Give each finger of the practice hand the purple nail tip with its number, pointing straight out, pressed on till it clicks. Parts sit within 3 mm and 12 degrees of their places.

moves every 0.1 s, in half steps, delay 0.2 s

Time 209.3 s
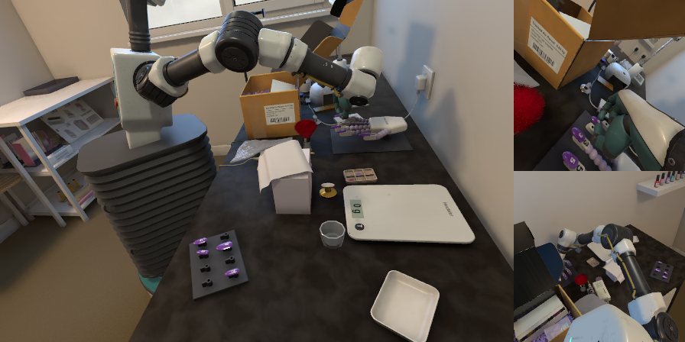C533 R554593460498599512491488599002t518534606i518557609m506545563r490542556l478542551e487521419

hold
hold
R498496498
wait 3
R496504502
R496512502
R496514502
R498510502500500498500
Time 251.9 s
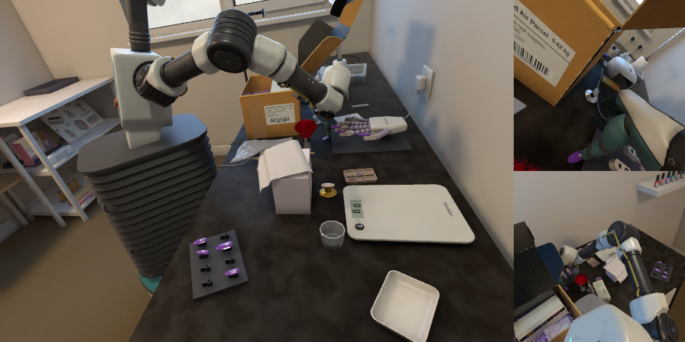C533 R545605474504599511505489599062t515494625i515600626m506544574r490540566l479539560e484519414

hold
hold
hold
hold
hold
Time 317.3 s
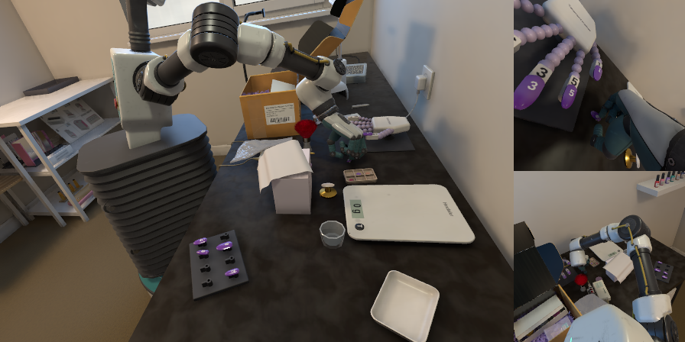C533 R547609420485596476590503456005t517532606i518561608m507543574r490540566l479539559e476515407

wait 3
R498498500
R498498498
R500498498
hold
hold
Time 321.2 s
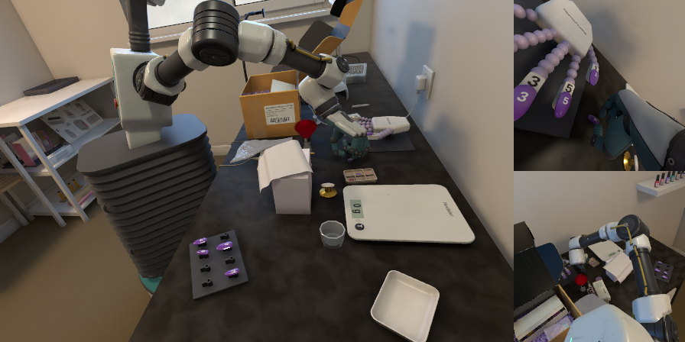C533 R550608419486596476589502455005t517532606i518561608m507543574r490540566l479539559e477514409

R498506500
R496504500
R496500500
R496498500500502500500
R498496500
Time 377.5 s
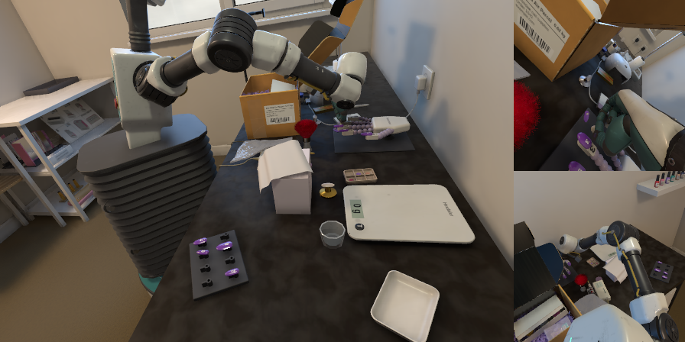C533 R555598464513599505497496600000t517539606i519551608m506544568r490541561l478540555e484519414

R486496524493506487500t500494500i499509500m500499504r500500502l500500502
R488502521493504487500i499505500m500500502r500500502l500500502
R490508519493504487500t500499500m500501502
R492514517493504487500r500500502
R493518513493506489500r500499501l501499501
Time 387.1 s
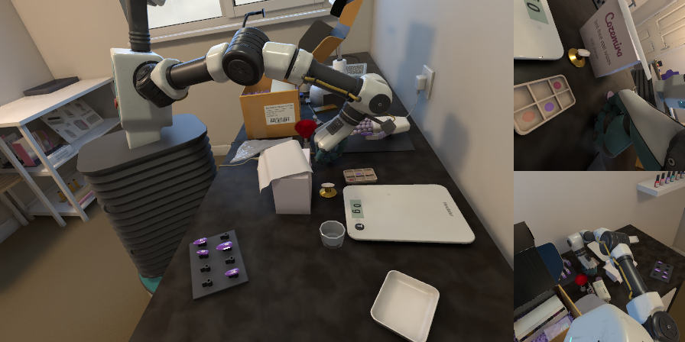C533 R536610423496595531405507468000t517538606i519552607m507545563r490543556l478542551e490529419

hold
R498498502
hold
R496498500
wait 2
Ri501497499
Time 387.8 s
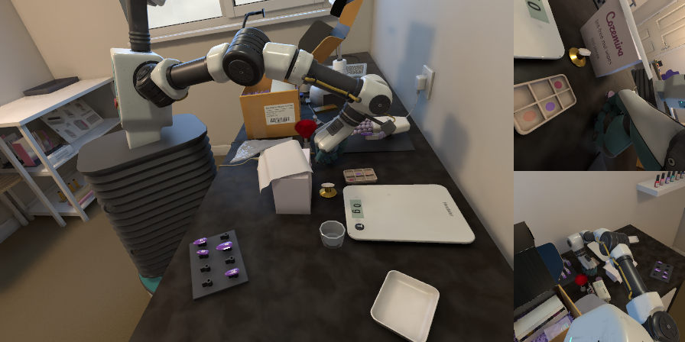C533 R536610423496595531405507468000t517538606i519552607m507545563r490543556l478542551e490529419

Rt500503499i500499500m500499501r500500501l501499501
Rt500502499m500499503r500499503l501499502
Rm500499504l501499503
Rm500500501r500500501l500500501
Rt501500500i501500500m500500498r500500498l500500499
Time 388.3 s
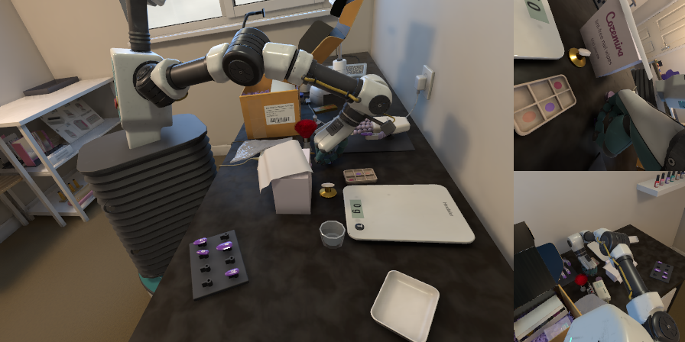C533 R536610423496595531405507468000t517539606i519553608m507544564r490542558l478541552e490529419

Rt500498500i500502500m500501497
Rt500495501i500505500r500500498l500501499
Rt500493501i499509500m500500502r500500501l500500501
Rt500495500i499507500m500499506r500498503l500500503
Rr500499506
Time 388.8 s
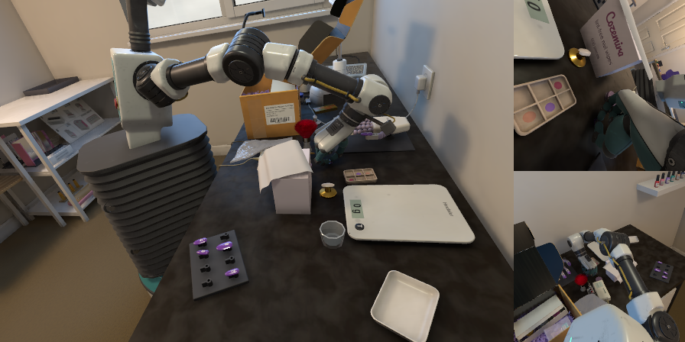C533 R536610423496595531405507468000t517536606i519556607m507545563r490542556l478542552e490529419

Ri499502500m500500506r500499504l501498505
R496494502502504500500m500500505l501499503
R496490500506514501500m500500505r500500502
R498490500509522505500m500500502r500500502l500500502
R498492498511526507500m500500502r500500502
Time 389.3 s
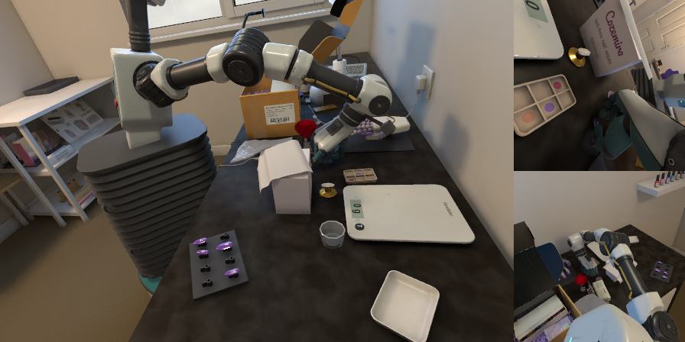C533 R536610423497594533404507472006t517532606i518562608m507544573r490541562l479540557e490529419

R498496500513530505500r500500502
R496496498514532502500r500500502
R494496499517532504500l501499501
R496496498519534504500
R496496500518532502500
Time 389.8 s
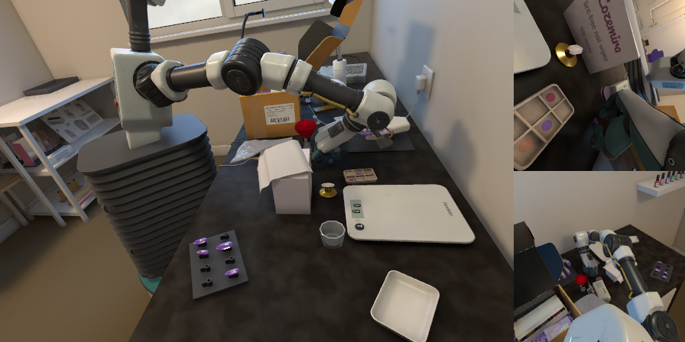C533 R537609423502590544400504498006t517532606i518562608m507544574r490541565l478539559e488534415

R496496500516526500500
R494496501514522498500
R496496500512520499500
R496496500512520499500
R496496502512522499500
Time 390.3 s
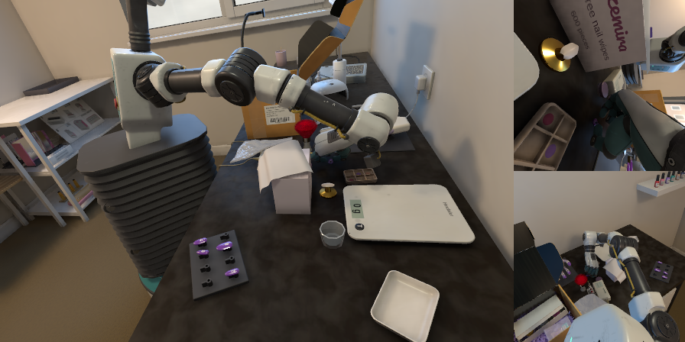C533 R537609423512584553402502519006t517532606i518562608m507544574r490540566l479539560e486537410

R494496501514522496500
R494494501514522496500
R494496501510518497500
hold
hold
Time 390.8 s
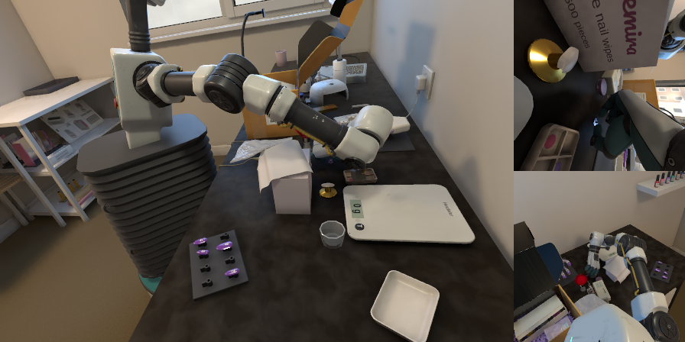C533 R537609423525577559408500539006t517532606i518562608m507544574r490540566l479539560e479538402

hold
hold
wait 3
R494494503
hold
hold
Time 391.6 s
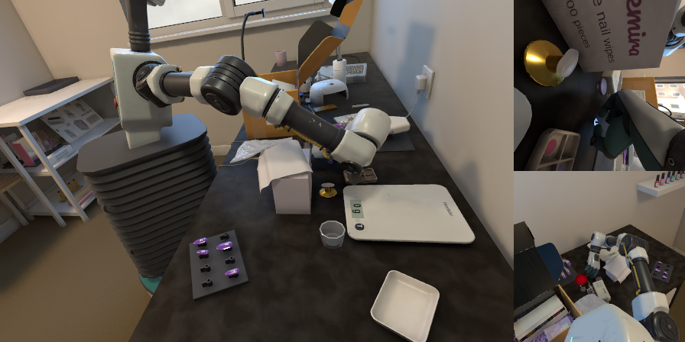C533 R538609423525577559408500539006t517532606i518562608m507544574r490540566l479539560e479538402

hold
R496498500502500504500
R498502502505500508500
R498504502
R496504502
hold
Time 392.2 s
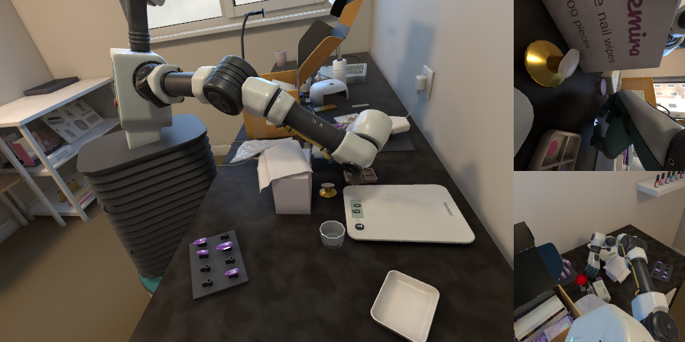C533 R538609423523576560408497539006t517532606i518562608m507544574r490540566l479539560e481539404

hold
hold
R496496502
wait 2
Rt500500501
Rt500504500i500495500
hold
Rt500504500
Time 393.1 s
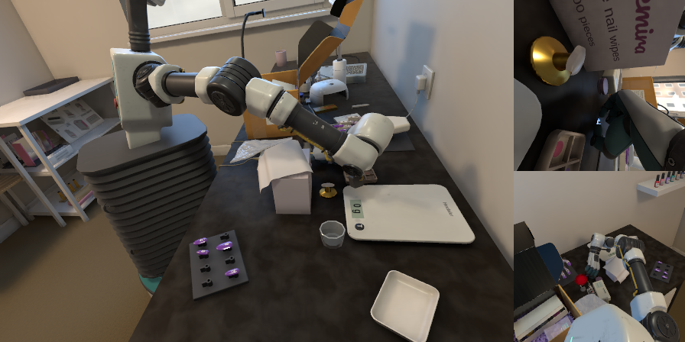C533 R538610423523576561408496539006t517532606i518562608m507544574r490540566l479539560e482540404

Ri500495500
Rt500499499i500498499m499500499
Rt501501498i501496498m500500497r500500497l500500498
Rl501500497
Rt501503499m500500497r500500497
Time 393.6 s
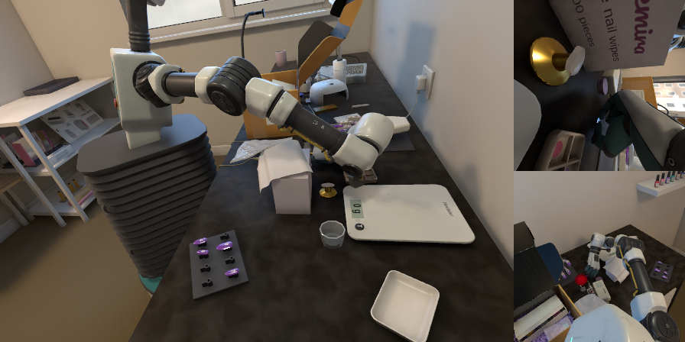C533 R538610423523576560408496539001t517534606i518558608m506544574r490540566l479539560e482540404

Rt500502499i500498499m500500497r500500497l501500497
Rm500500497
Rm500500497r500501498l500501499
Rl500501499
hold
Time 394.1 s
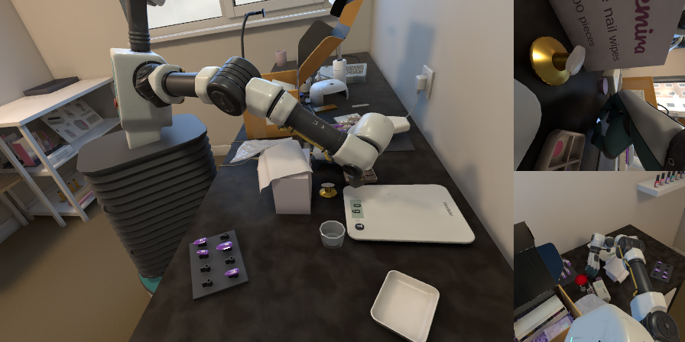C533 R538610423523576560408496539001t517534606i518558608m507544569r490540561l479539555e482540404

R496494500498500500500
R496490500492500503500
R496484502487500506500
R496482502479498508500
R496482502473496511500
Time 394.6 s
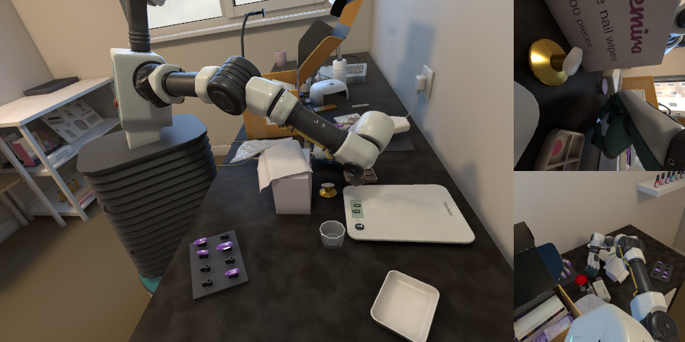C533 R538610423522579558408496540001t517534606i518558608m506544568r490541560l479540555e482540405

R496484500469494513500
R496484500467494514500
R496488498465492514500
R496488500463490514500
R496492500463490514500
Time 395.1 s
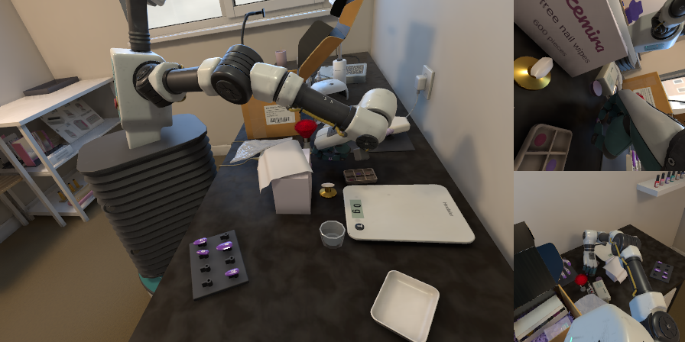C533 R537608422511592538407496537001t517534606i518558608m506544568r490541560l479540555e484535408

R498492500463492512500
R496494498465492512500
R496496498465492512500
R496498498465494512500
R496498498465494510500
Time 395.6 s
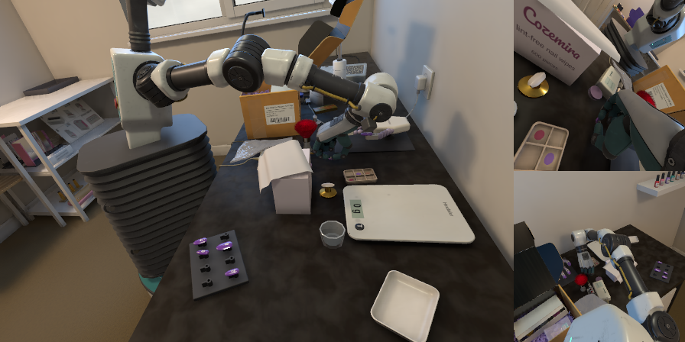C533 R537607420497600504405496530001t517534606i518558608m506544568r490541560l479540555e491532419

R496496498467492510500
R496496498465492510500
R496498498465492510500
R496498496467494508500
R494498497467494508500
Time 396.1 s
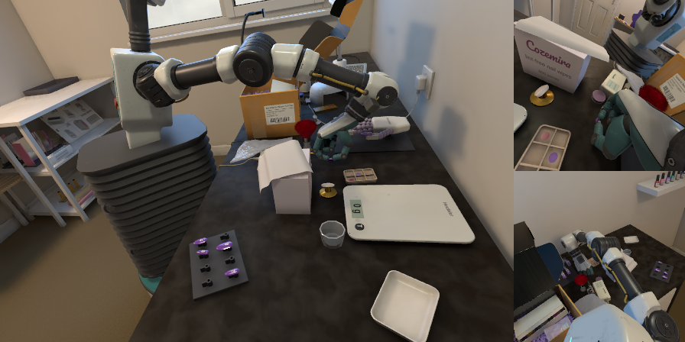C533 R537607418489596474403496525001t517534606i518558608m506544568r490541560l479540555e495533429

R494498497465494508500
R496498498465492508500
R496498498466494506500
R496496498478496504500
hold
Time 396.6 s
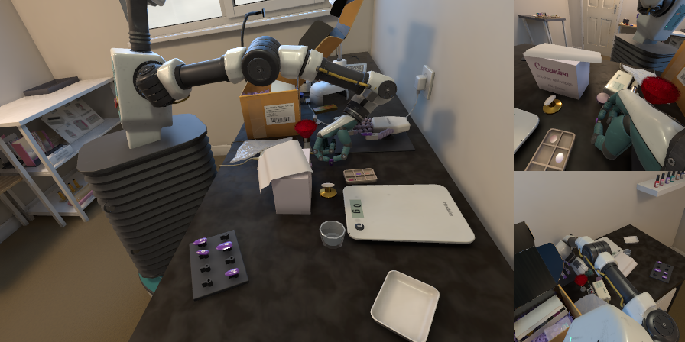C533 R536607416486583446402497520001t517534606i518558608m506544568r490541560l479540555e499537438

hold
hold
hold
R494498503506500497500
R492500503510500497500
R492498501512500497500
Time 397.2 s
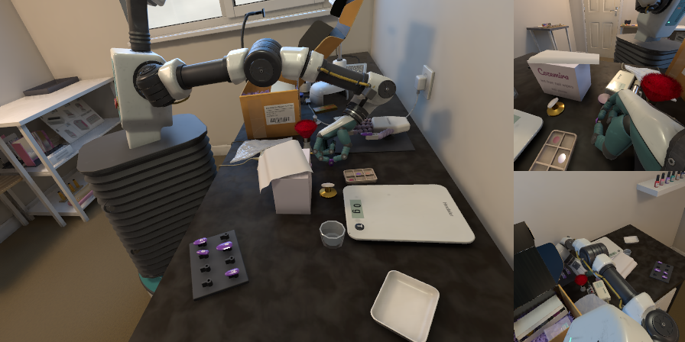C533 R536607416486581443402496520001t517534606i518558608m506544568r490541560l479540555e499537439

R494498501510500499500
R496496502512500499500
R497496506512500499500
R497496508512502497500m500500501
R497496508512502497500t500501500i500499500
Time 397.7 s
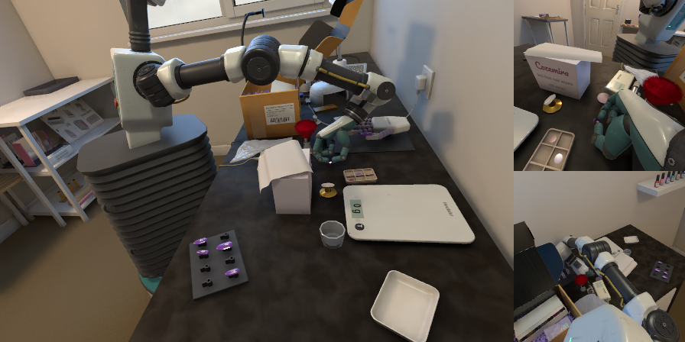C533 R536608417487587452402496519000t518536605i519556607m506544567r490541560l479540555e498535436

R499496508510500497500t500503501i500497501m500500507r500499506l500499505
Rt500503502i500496501
R496496502502500500500t500503501
Rt500503501i500497500
R496496500t500504500
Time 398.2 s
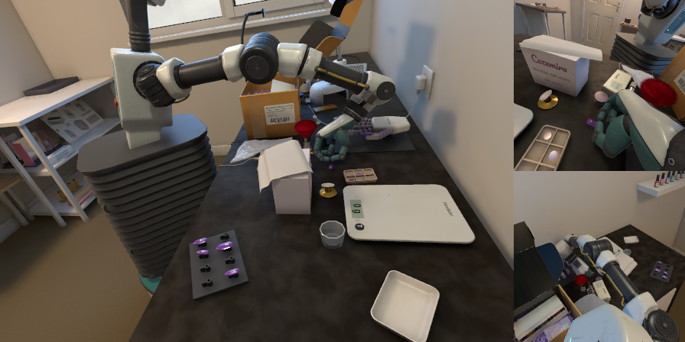C533 R536608419488590458402496520000t518539606i519553608m507543574r490540566l479539559e497534435

Rt500499500i500499500
Rt500502498i500497498m500500499r500500499l500500499
R496496498496502500500t500500498i500498498
R495496494492504501500t500497499i500504499
R495500492486506502500t500493501i499509500m500500501r500500501l500500501
R495502490484508500500t500493501i499510500r500500501
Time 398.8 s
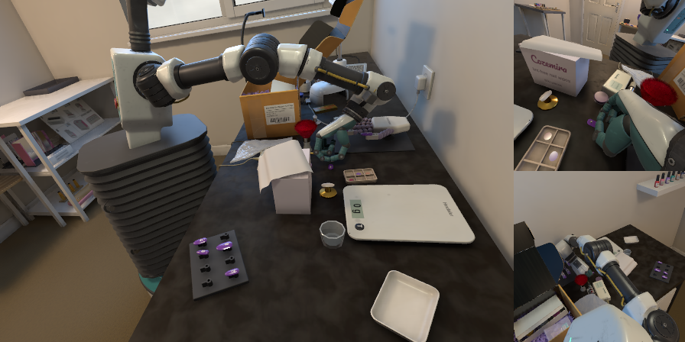C533 R536608418488590457402496521000t517539606i519552608m507544573r490540565l479539559e497534435

R495506492486506500500
R493508495490504501500
R494506497494502501500
R496504498
hold
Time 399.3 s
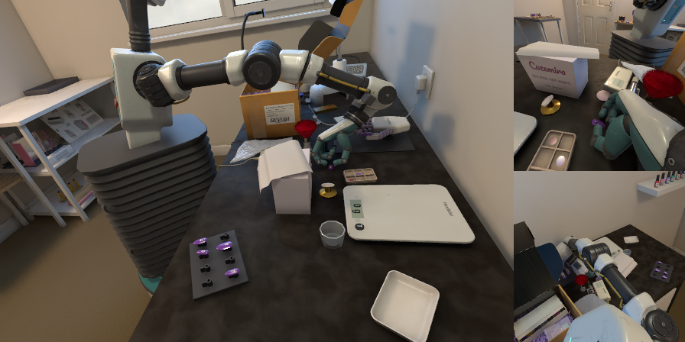C533 R536610416484584448403498526006t517532607i518562607m507544574r490540566l478539560e498538437

hold
hold
R496496500
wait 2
R496496502t500505500i500496501
hold
Ri500495500
R496496502i501494500
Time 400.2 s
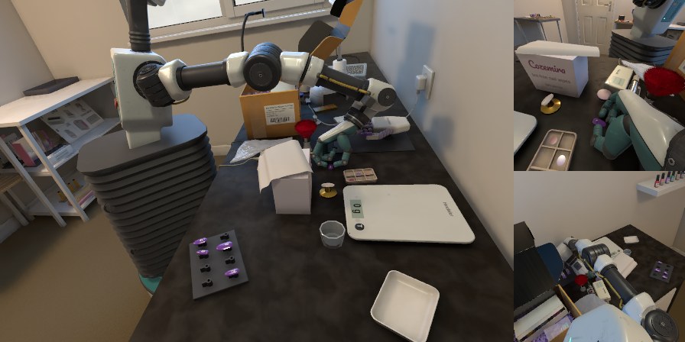C533 R536611416485584448403498526003t517534607i518561608m507544574r490540566l478539560e499540437

Rt500498499i500498499
Rt501501497i501496497m500500498r500500498l501501498
Rm500500497r500500497
Rt501505498i501496498m500500497l501500497
Rm500500497r500500497l500500497
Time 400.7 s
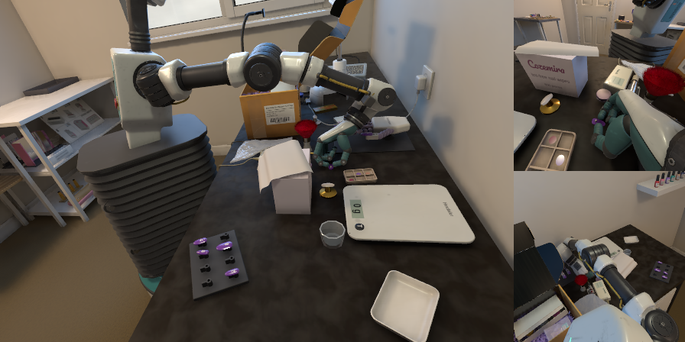C533 R536611416485584448403498526001t517534606i518557608m507544574r490540566l479539560e499540437

R496492500504502498500m500500497r500500497
R498488502510502497500t500504498m500500497r500500497l500500498
R498486504517500494500m500500497r500500497l500501498
R496486504523500493500
R496486504527502493500m500500497r500501498l500501498
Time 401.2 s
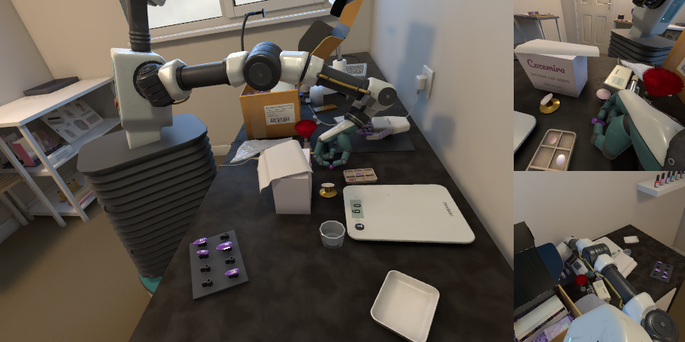C533 R536611416485586451404498526001t518535606i519557608m507544569r490540561l479540555e498539436

R496488502531504491500
R498488504533504490500
R496488502533504490500m500501499r499501499l500501499
R496490502533504490500
R496492502535504488500
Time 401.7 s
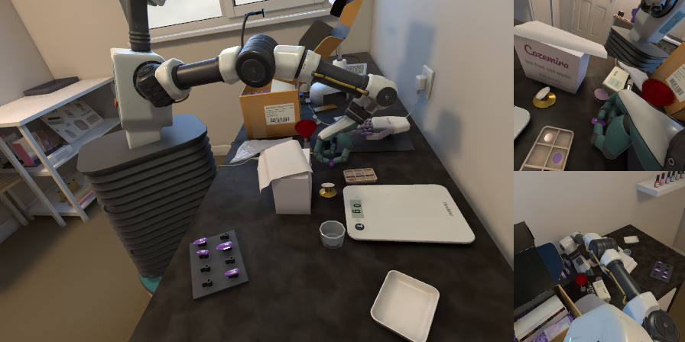C533 R537609418491597476404498528001t518535606i519557608m507544565r491541558l479541553e494533427

R496494504535504488500
R496494504535502488500
R496494502533502488500
R496494502533504488500
R496494502533504488500
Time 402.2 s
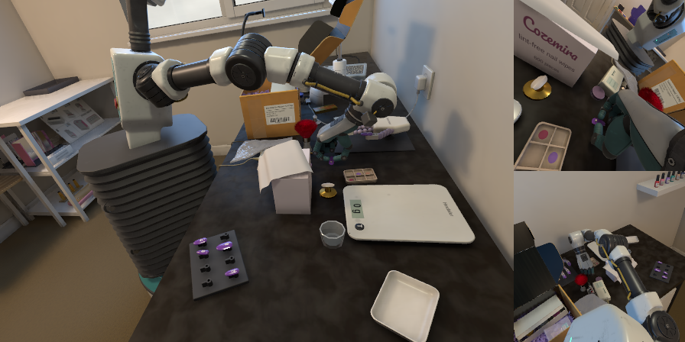C533 R537608420499600503405498530001t518535606i519557608m507545565r490542558l478542552e491532419

R494496503535504488500
R494496503535504488500
R494496503535504488500
R496496502533502488500
R494498503533502486500
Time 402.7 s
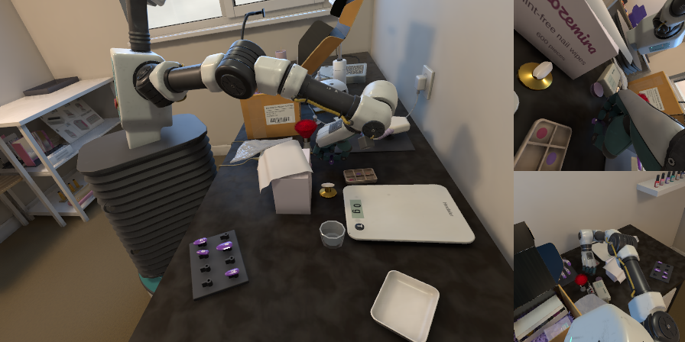C533 R538608421509594532406498533001t518535606i519557608m507545565r490542558l478542552e486534411

R496498504535504486500
R494498505537504486500
R494498503537504486500
R494498505535504486500
R494498503527504489500
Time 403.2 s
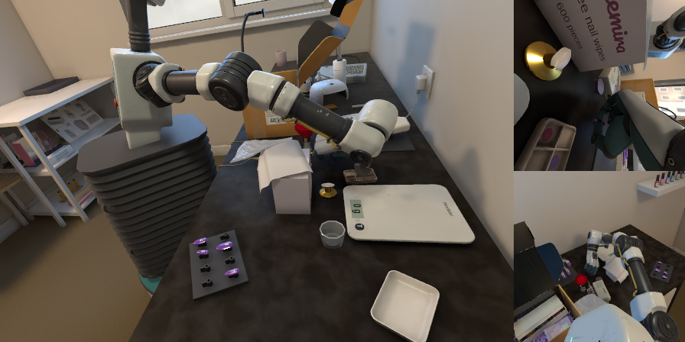C533 R538607423520579558406498535001t518535606i519557608m507545565r490542558l478542552e482538406

hold
R496496502504500498500
hold
hold
hold
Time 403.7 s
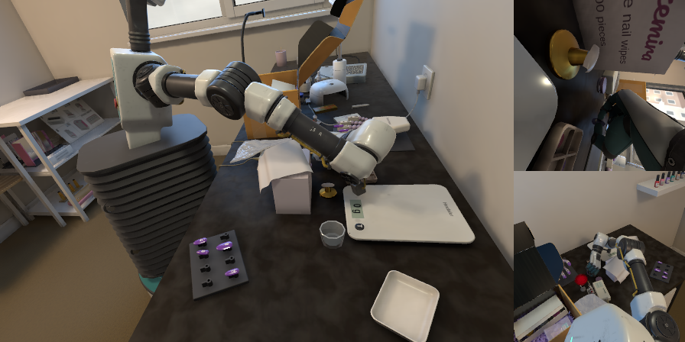C533 R538607423527565571407498537001t518535606i519557608m507545565r490542558l478542552e481542404

hold
R494496503
R494496501498500500500
hold
R494496499
R494496497498500500500
R492496497
R492496497498500502500
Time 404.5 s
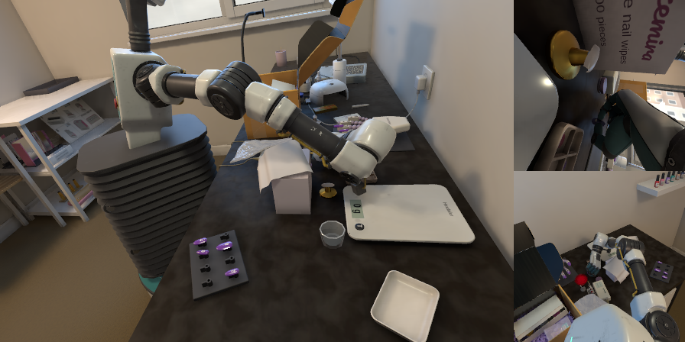C533 R538608423526566571407499536001t518535606i519557608m507545565r490542558l478542552e481542404

R491496495
R493496495
hold
hold
hold
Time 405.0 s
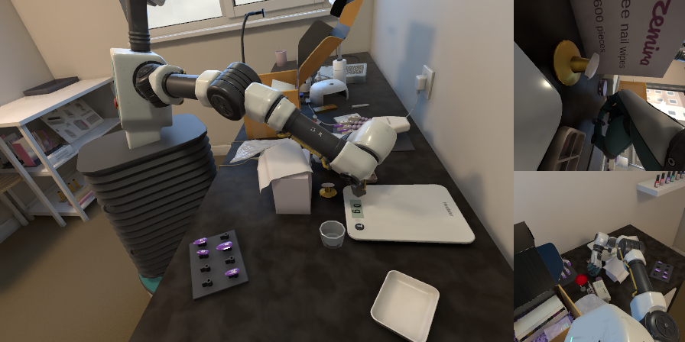C533 R538608421526567570407498536002t517535606i519557608m507545565r490542558l478542552e481543404

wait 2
R494496503
R494496503498500500500
R494496501
R494496499
R494496497
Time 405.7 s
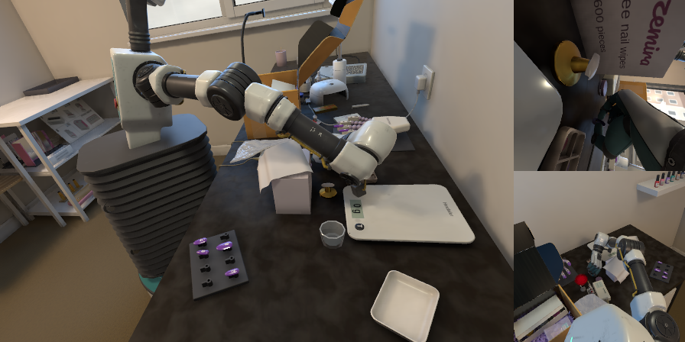C533 R538608421526567570407498536002t517535606i519557608m507545565r490542558l478542552e481542404

R494498497
R494496497498500500500
R492496497
R492496497
hold
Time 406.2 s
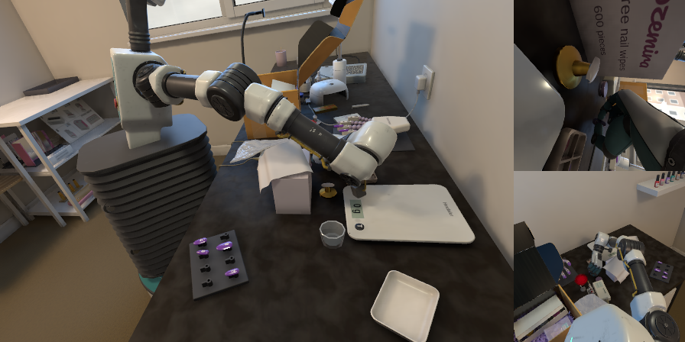C533 R537608420525568569407498536002t517534606i519557608m507545565r490542558l478542552e481543403

R494496499
hold
hold
hold
hold
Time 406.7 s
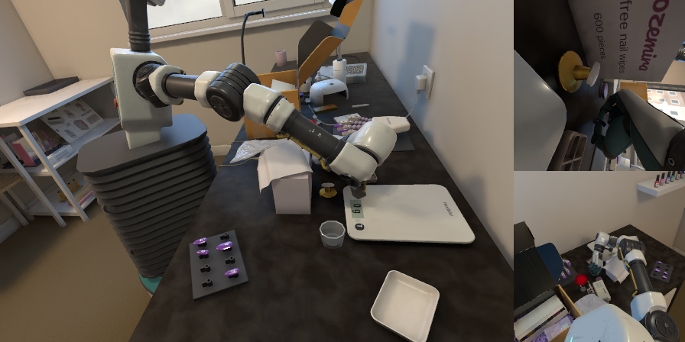C533 R537608419525568569407498536002t517534606i519557608m507545565r490542558l478542552e481543403

R496494504500500496500
R497492508501498490500
R497490510502496486500
R497492512504494485500t502504498r500501499
R499494512503494488500
R501496512503494488500
